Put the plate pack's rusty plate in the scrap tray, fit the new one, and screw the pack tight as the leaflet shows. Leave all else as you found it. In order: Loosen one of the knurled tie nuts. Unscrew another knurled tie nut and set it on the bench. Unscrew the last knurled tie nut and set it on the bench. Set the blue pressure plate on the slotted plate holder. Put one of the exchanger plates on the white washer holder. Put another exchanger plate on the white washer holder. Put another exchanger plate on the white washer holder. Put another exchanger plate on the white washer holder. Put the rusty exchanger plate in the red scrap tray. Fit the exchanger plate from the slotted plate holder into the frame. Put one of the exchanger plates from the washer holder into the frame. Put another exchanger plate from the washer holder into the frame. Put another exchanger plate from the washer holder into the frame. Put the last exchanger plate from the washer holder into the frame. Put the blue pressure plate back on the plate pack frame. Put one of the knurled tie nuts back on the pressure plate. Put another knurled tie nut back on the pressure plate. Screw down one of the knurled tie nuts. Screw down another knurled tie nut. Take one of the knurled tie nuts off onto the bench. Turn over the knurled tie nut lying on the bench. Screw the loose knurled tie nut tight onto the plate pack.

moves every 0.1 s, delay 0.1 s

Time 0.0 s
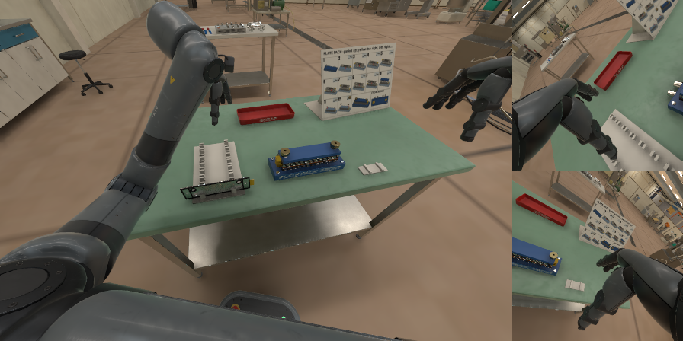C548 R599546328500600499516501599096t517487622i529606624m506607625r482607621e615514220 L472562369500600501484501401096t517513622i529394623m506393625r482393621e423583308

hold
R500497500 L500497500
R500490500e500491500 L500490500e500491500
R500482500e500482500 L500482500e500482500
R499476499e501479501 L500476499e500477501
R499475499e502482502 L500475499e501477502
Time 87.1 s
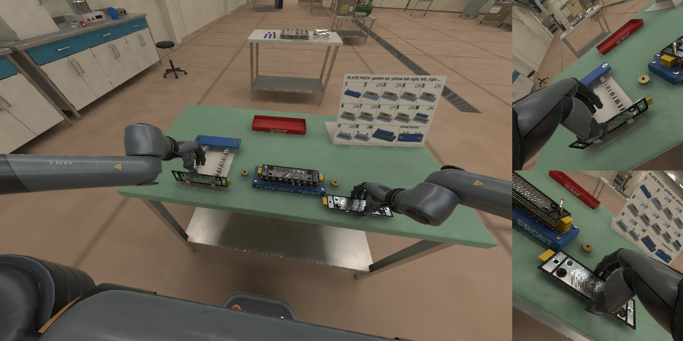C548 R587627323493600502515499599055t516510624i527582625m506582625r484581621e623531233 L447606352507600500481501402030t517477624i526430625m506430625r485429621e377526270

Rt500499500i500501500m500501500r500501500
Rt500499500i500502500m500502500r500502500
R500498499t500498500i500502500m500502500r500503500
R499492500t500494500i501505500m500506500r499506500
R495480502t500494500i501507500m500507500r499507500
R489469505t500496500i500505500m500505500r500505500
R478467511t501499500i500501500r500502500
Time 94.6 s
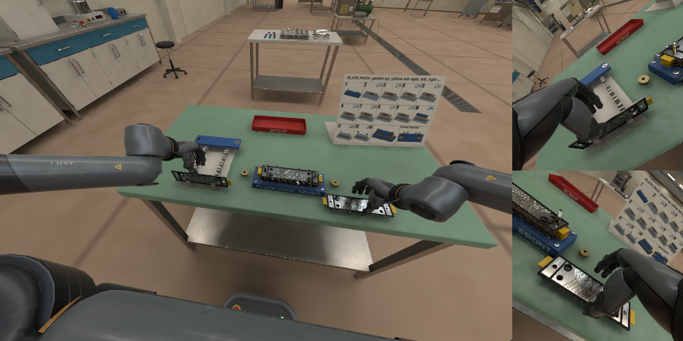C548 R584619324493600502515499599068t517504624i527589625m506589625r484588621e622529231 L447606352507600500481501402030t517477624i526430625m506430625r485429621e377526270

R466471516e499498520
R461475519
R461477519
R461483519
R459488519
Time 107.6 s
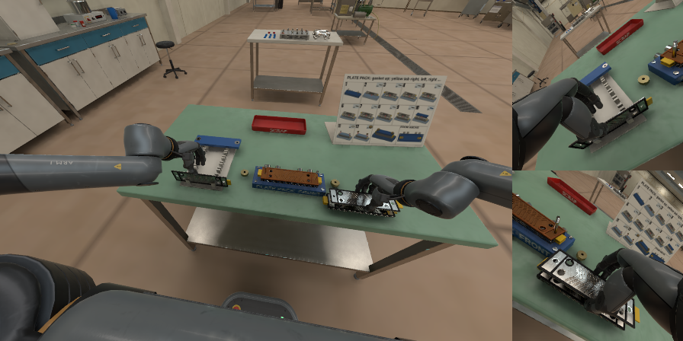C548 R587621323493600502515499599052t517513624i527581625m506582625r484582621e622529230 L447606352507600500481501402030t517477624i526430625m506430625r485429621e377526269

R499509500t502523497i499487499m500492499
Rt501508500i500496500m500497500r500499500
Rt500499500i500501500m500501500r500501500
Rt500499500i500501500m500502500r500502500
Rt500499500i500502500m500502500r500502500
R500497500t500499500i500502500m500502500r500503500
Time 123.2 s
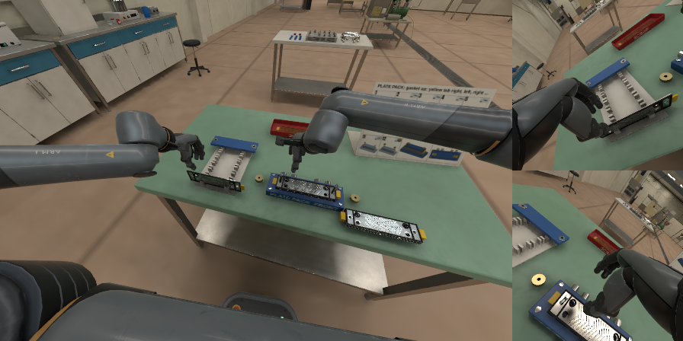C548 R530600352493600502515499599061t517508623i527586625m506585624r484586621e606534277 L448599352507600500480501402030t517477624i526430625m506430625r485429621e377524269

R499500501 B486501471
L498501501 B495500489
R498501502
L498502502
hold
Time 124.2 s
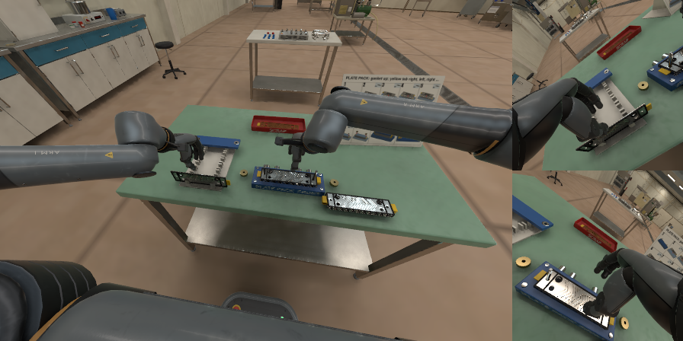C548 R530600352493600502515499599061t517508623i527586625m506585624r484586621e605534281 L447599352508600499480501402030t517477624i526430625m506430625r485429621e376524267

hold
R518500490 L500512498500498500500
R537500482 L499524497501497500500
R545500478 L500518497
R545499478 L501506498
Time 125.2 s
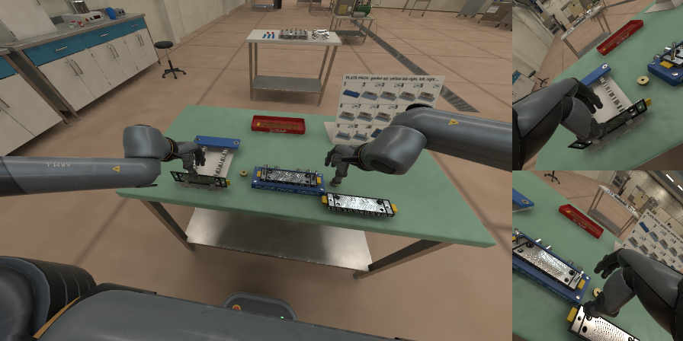C548 R563600335493600503515498599061t517508623i527586625m506585624r484586621e622528243 L447606351508600500482502402030t517477624i526430625m506430625r485429621e377525269

R543501479500499500500
R542503480
R537509482t500498500i500502500m500503500r500503500
R524522489t500497500i500503500m500504500
R511532496r500503500 L501500500
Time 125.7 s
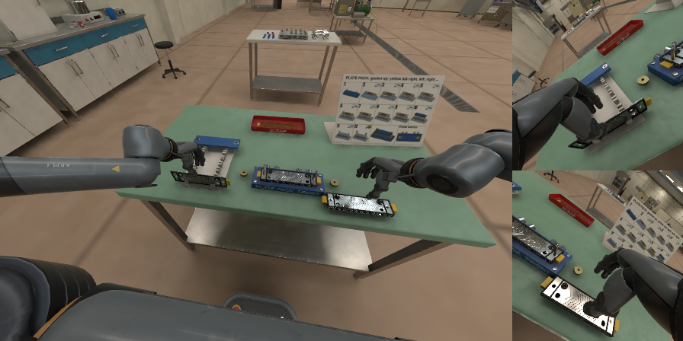C548 R585603324493600503514498599063t517507623i527587625m506587624r484587621e621524224 L447606351508600500482502402030t517477624i526430625m506430625r485429621e377525269

R502524500 L500500501
Ri500501500
R500500499
L500499499
L501502499t500497500i500502500m500502500r500502500
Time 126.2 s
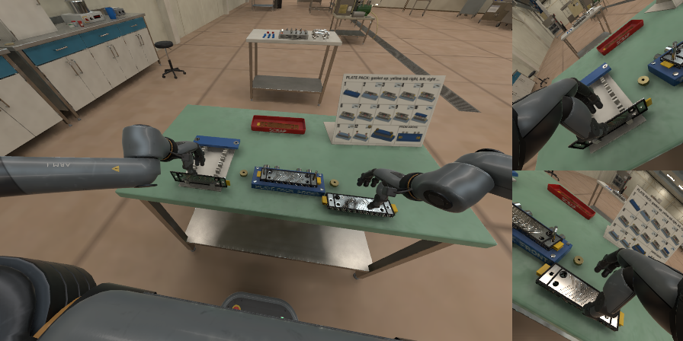C548 R586611323493600503514498599068t517505623i527589625m506589624r484589621e621526226 L447606351508600500482502402030t517477624i526430625m506430625r485429621e377525269

L502513500501499504500i500501500m500501500r500503500
L501524500502498507500t500492498i500503499m500502499r500505500
L500526500502498506500t500497500i500504500m500504500
L500522500t500498500i500501500m500501500
L500513499500500500500t500502501m500501501
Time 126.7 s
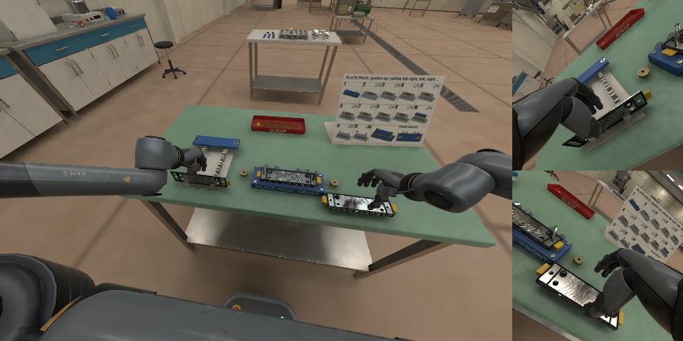C548 R586611323493600503514498599068t517505623i527589625m506589624r484589621e621526226 L447615351500600503484503401021t517471623i525434624m506433624r486434621e379527276

Lt500501500i500500501m500501500
Lt500495499i500503500m500503500
Lt500497500i500504500m500504500r500503500
Lt500497501i499506500m500505500r500504500
Lt500498501m500505500r500504500
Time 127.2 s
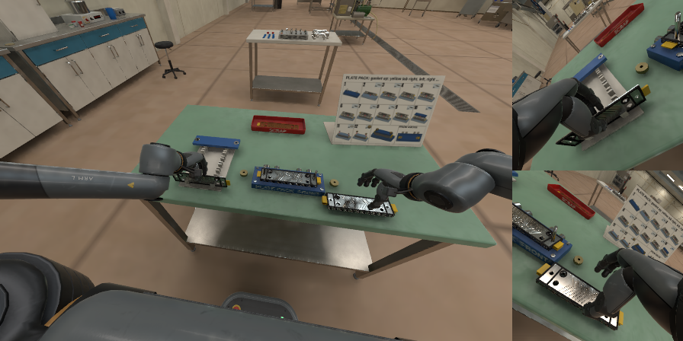C548 R586611323493600503514498599068t517505623i527589625m506589624r484589621e621526226 L447617351500600503484503401016t517469623i525436625m506437625r486436621e379528276

Lt500496500i500505500m500506500r500504500
Lt500495500i499506500m500506500r500504500
Lt500495500i499506500m500506500r500504500
Lt500495500i499506500m500506500r500504500
Li500505500m500501500r500504500
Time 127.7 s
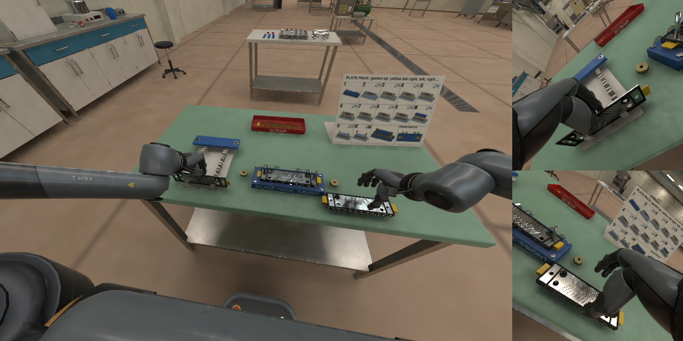C548 R586611323493600503514498599068t517505623i527589625m506589624r484589621e621526226 L447617351500600503484503401003t517464624i524444625m506445625r486442621e379528276

Lt500494498i500503499m500502499r501508500
Lt501489496i500505497m500503498
Lt502486494i499507496m500504497r500502499
Lr500503499
Li500506498m500503498
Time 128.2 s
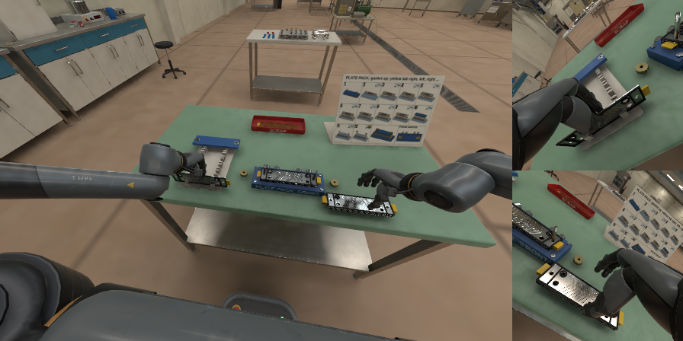C548 R586611323493600503514498599068t517505623i527589625m506589624r484589621e621526226 L447617351500600502484502401000t517463623i524447624m506446624r487447621e379528276

Lr500503499
Lr500504498
L500497500t501487496
L500487500
L500477501499499500500
L500478506494499501500
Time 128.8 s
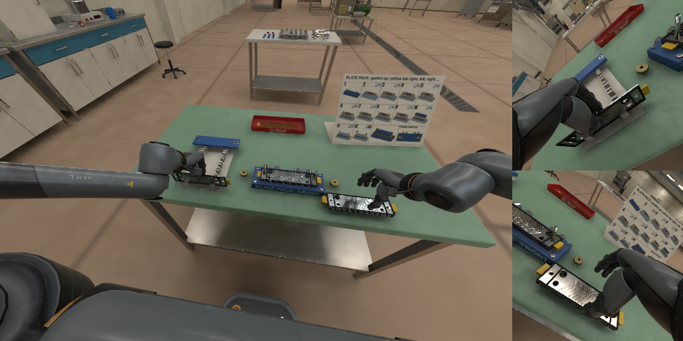C548 R586611323493600503514499599068t517505623i527589625m506589624r484589621e621526226 L447614351500600502484502401000t517463623i524447625m506446624r487447621e378527274

L502485511489500502500
L503492516484500503500
L503496519482500503500e520485532
L503498518481500503500
L503500516481500503500
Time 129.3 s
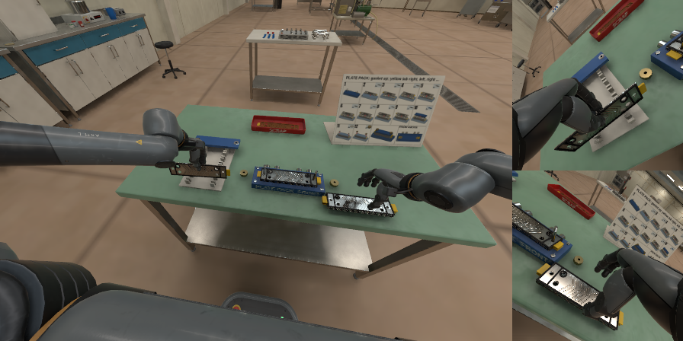C548 R586611323493600503514498599068t517505623i527589625m506589624r484589621e621526226 L448608357496597477485477404000t517462623i524446625m506446624r487448621e387521287

L503504514481500503500
L502507514481500503500
L502509513481500503500
L503508513481500503500
L502509513481499503500
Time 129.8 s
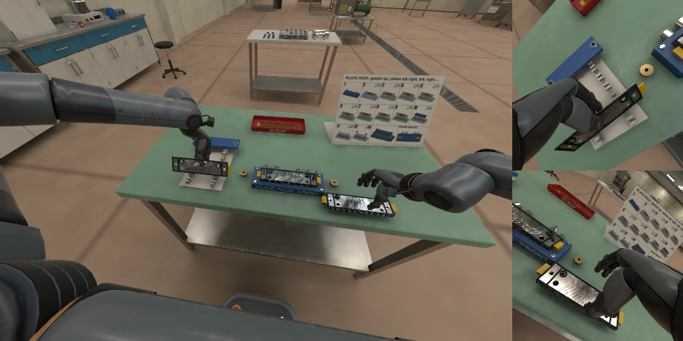C548 R586611323493600503514498599068t517505623i527589625m506589624r484589621e621526226 L449611364491583445487444418000t517462623i524446625m506446624r487448621e402522305

L502509513481499503500
L502509513482500503500
L502509512483500503500
L501509508489500502500
L501508503
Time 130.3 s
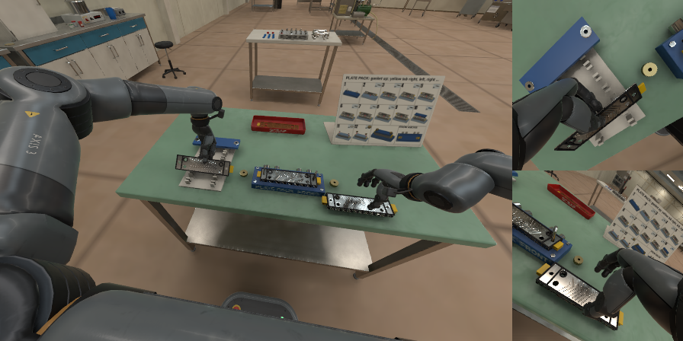C548 R586611323493600503514498599068t517505623i527589625m506589624r484589621e621526226 L450616370488559420491419442000t517462623i524445625m506446624r487448621e420535317

L500508503
R499499499 L499510503
L500512504e508506503
L501513503t502491497i500506498m500502499r500504498
L500508502t501497499i500502499m500501499r500502499
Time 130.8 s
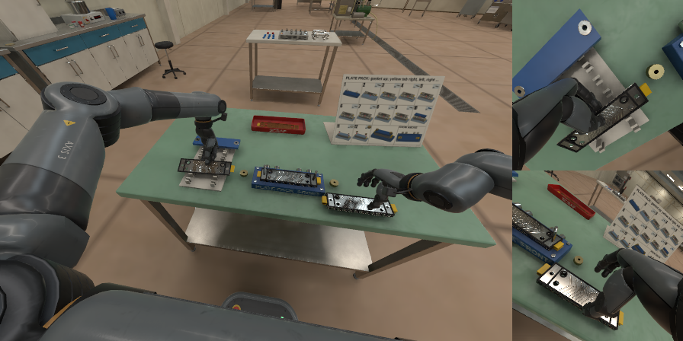C548 R586611323493600503514498599068t517505623i527589625m506589624r484589621e621526226 L450621372487558420491419443000t516462623i524446625m506445625r487445622e424539319

R500500499 L500503500t500501500i500499500m500500499r500501499
Li500499500m500500499r500501499
Lt500501500i500498500m500499500r500500499
Lt500502500i500498500m500498500r500499499
Lt501505500i501493500m500494500r499494500
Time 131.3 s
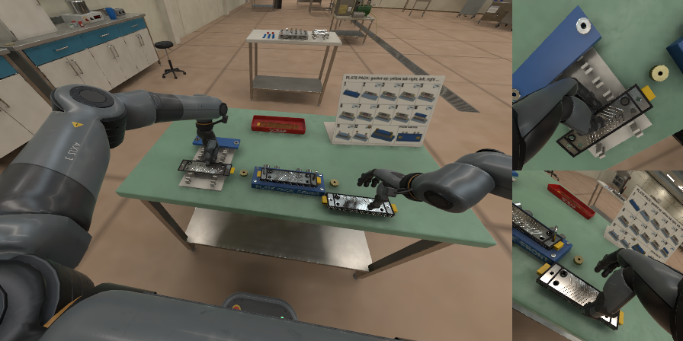C548 R586611323493600503514498599068t517505623i527589625m506589624r484589621e621526226 L450623372487558420491419443005t516465623i524443625m506443625r487443622e424539319

Lt501510500i501490500m500489500r499491499
Lt501508500m500492500r499491499
Lt500504500m500492500
Li500499500m500493501r500498500
Lt500499500m500493501r500501500
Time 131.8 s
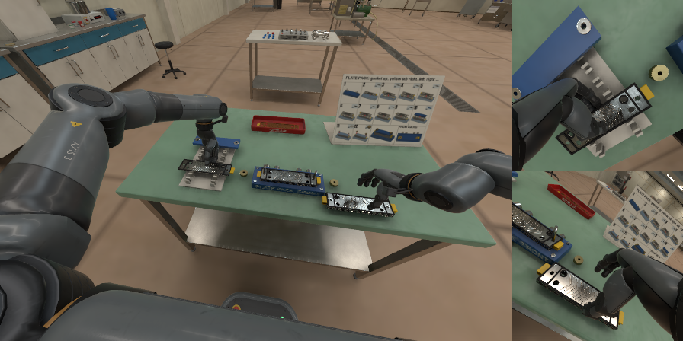C548 R586611323493600503514498599068t517505623i527589625m506589624r484589621e621526226 L450622372487559420491419442022t517474624i525433625m506437623r486432621e424539320

Lm500492502
Lm500491502
hold
Lm500491502
Lm500490503
L500503502
L501503507m500490503
L501503512m500490503
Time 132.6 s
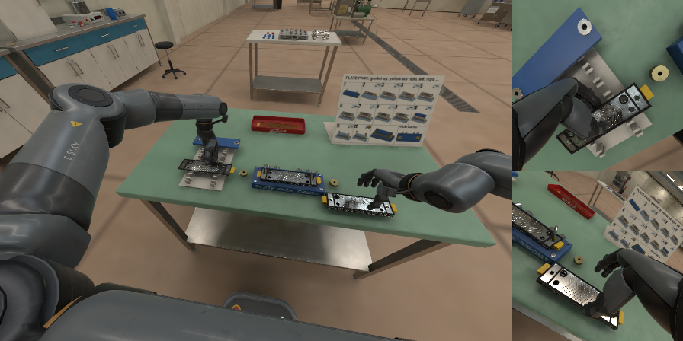C548 R586611323493600503514498599068t517505623i527589625m506589624r484589621e621526226 L450622373487559420491419442022t517473623i525433625m506435624r486433621e425540320

L502502515501500499500m500490502
L502501515504500499500m500489502
L501498511506500499500
L500495507508500499500
L500491503511500498500
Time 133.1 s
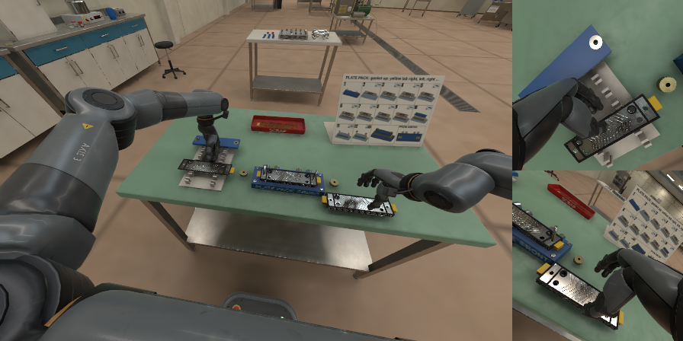C548 R586611323493600503514498599068t517505623i527589625m506589624r484589621e621526226 L451621379488565425491424435026t517473623i525433625m506427626r486433621e426539320

L500486500513501498500m500498501
R499499500 L499482496514500498500m500506499e471470484
L498480494515500497500m500508498e471468480
L498480494516500497500m500507498e471472478
L498482494516500497500t500503500i500497499m500500499r500497500
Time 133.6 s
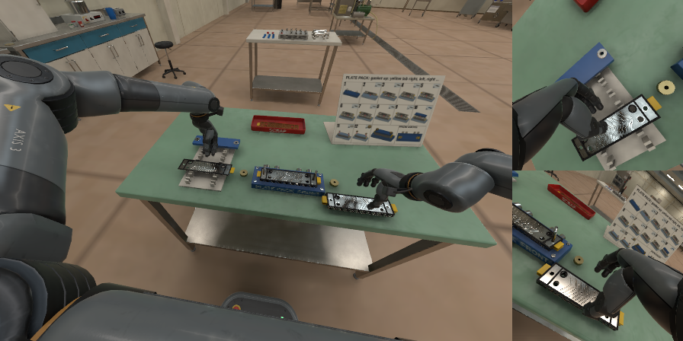C548 R586611323493600503514498599068t517505623i527589625m506589624r484589621e621526226 L451612378491584446487445417024t517473623i525433625m506432625r486433621e411524311

R500500500 L497487491517500496500t500507500i501494500m500495500r499493500
R501500500 L497492488518500495500t500503500i500497500m500498500r500497500
L496495486518500495500t500506500i501494500m500495500r499494500
R500500499 L495495485518500494500t500502500i500498500m500498500r500498500
L495496485518500494500t500507500i501493500m500493500r499493500
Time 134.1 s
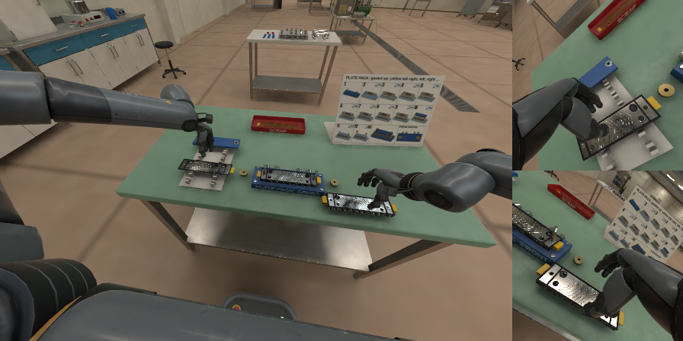C548 R586611323493600503514498599068t517505623i527589625m506589624r484589621e621526226 L449607373499597477484477404037t517480624i526426625m506426625r485426621e393519295

L496496486517501494500t500502500i500499500m500498500r500499500
L496497488514506494500t500507500i501494500m500494500r499494500
L497498491511512495500t500510500i501490500m500490500r499490500
L498500495506520498500t500514500i501486500m500486500r499486500
L499501498501526499500
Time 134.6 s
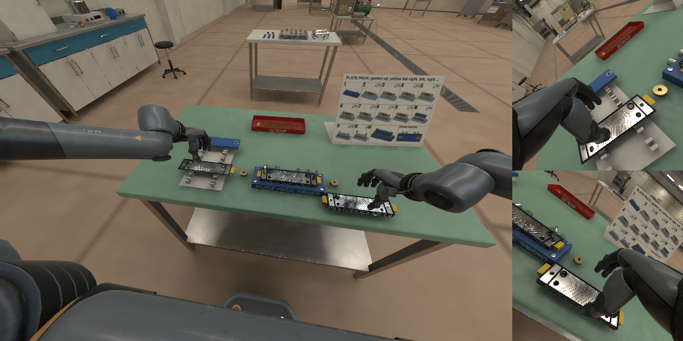C548 R586611323493600503514498599068t517505623i527589625m506589624r484589621e622526226 L448606368507600499465501406061t517491624i527414625m506414625r484414621e383523282

L499501501499528500500t500506500
L500500501500527500500
L501500500500527500500
L501499499499530500500e503510512
L501500499499533500500
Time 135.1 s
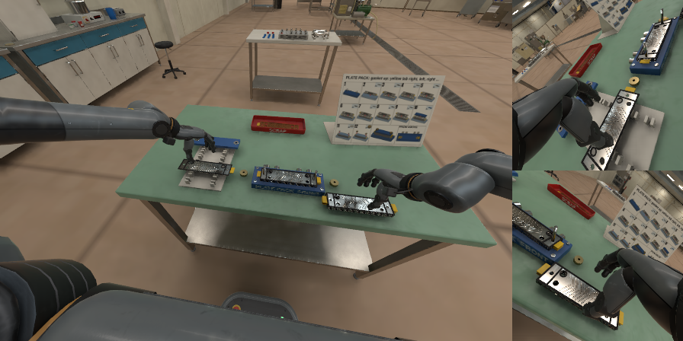C548 R586611323493600503514498599068t517505623i527589625m506589624r484589621e621526226 L448606368505600496423501436072t517497624i528410625m506409625r483409621e385523286

L501500499499535500500
L502499499499537499500
L502500499499538499500
L501500499499538500500e519512527
L500501499499537500500
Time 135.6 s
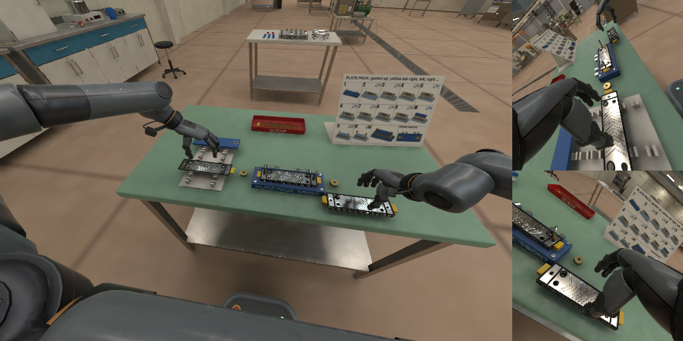C548 R586611323493600503514498599068t517505623i527589625m506589624r484589621e621526226 L448606368502600493400501498072t517497624i528410625m506409625r483409621e392530298

L500501499499537500500
L499502499499537501500e526510526
L499502500499537501500
L500502500500537501500
L499503499500537501500
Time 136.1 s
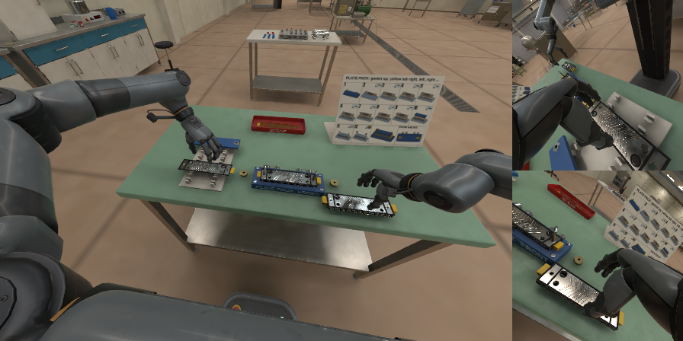C548 R586611323493600503514498599068t517505623i527589625m506589624r484589621e621526226 L448607368497600494422502562072t517497624i528410625m506409625r483409621e405536310

L499502499499537501500e528506517
L499502499499537501500e528500514
L499502499500537501500
L499502499500536501500
L499502499500536501500e515499506
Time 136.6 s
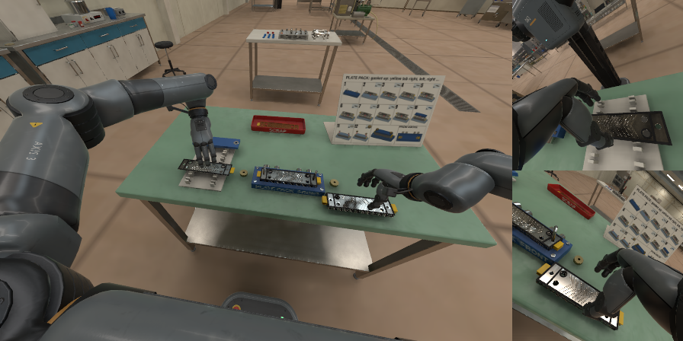C548 R586611323493600503514498599068t517505623i527589625m506589624r484589621e621526226 L448608367494600497479502598072t517497624i528410625m506409625r483409621e417538317

L498502500500537501500
L499501500500527501500
L500500499500512501500
L500500500501503501500
hold
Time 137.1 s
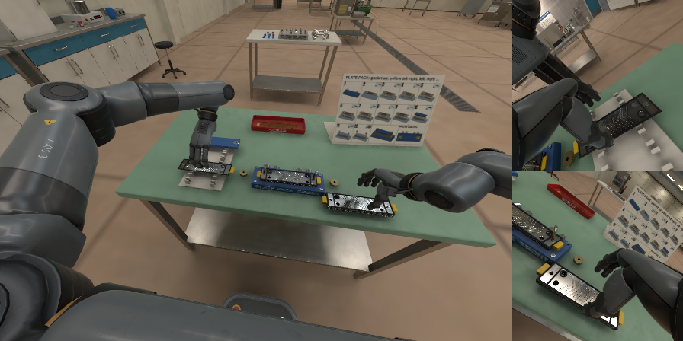C548 R586611323493600503514498599068t517505623i527589625m506589624r484589621e621526226 L448608367493600500518501598072t517497624i528410625m506409625r483409621e420537318

Lm500501500
L500506500t500498500i500501500r500502500
L499516501500501500500t500493500i500503500m500502500
L499522502t500498500i500501500m500501500
L499523503t500495500i500503500m500503500r500503500
